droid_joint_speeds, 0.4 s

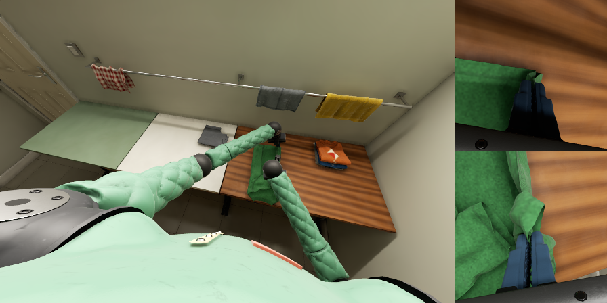R joints 2 19 -33 117 -7 -104 28, 572 -161 104, 29 -30 -91, 3 -95 32, 4. L joints 41 2 -53 61 39 -64 44, 870 -170 54, 22 -35 -91, 1 -93 36, 3. Torso joints 927. Base. Camera 135 15 897, 57 14 -81, 24 -97 0

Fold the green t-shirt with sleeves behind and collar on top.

[0.06, -0.23, -0.21, -0.23, -0.49, -0.16, 0.34, 0.99, -0.08, 0.10, 0.09, 0.05, 0.27, 0.17, -0.18, 1.00, 0.000, 0.000, 0.000, 0.000]
